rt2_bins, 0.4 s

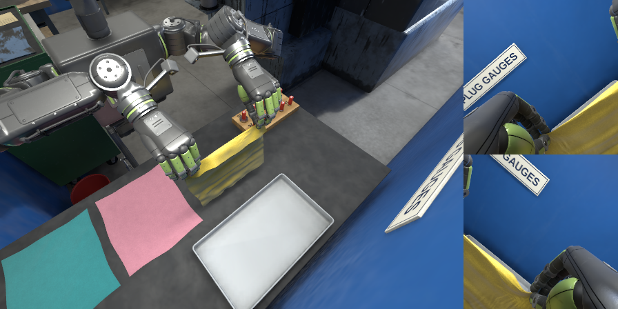R 512 -30 301, 30 4 -95, 95 10 31, 0, tips 16 38 124, 21 51 125, 5 47 126, -12 47 122, -27 49 109. L 511 163 304, 31 -4 -95, -94 10 -31, 0, tips 16 -43 122, 20 -56 125, 4 -54 124, -13 -52 121, -28 -54 109. Base. Camera 755 -117 705, -44 35 -83, 64 77 -1

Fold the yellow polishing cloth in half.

0 136 133 121 127 134 130 255 128 128 128 128 128 128 128 128 128 128 128 128 128 128 128 136 132 116 129 133 126 255 128 128 128 128 128 128 128 128 128 128 128 128 128 128 128 128 128 128
